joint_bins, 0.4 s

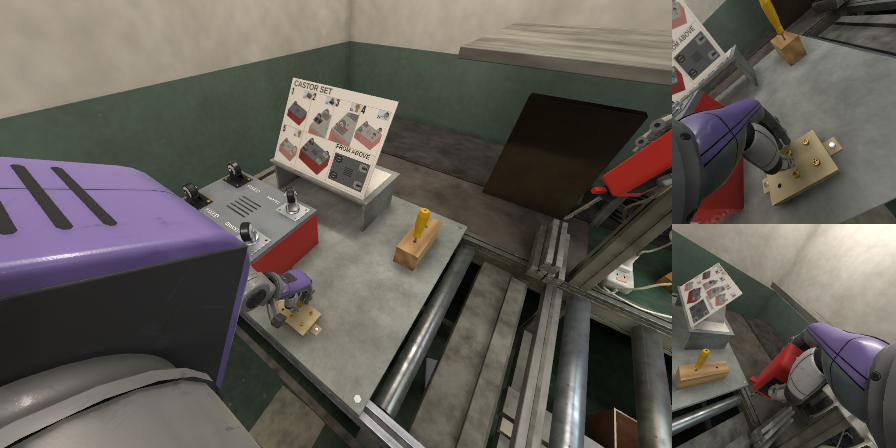R joints 102 44 -77 81 92 -48 -3, 614 -122 467, 27 22 -94, 72 60 35, 35, tips 17 19 125, 24 70 125, 6 70 126, -10 44 56. L joints -21 30 10 117 28 -50 5, 294 325 45, 0 0 -100, -100 2 0, 18, tips 14 -30 125, 21 -63 125, 4 -63 125, -12 -64 122. Torso joints 529. Base. Head 37 44. Camera 83 50 649, 58 44 -69, 60 -80 0

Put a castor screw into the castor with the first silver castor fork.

128 128 128 128 128 128 128 55 129 129 128 128 129 128 128 128 128 128 128 128 129 127 126 122 127 133 126 49 128 128 128 128 128 128 128 128 128 128 128 128 128 128 128 128 128 128
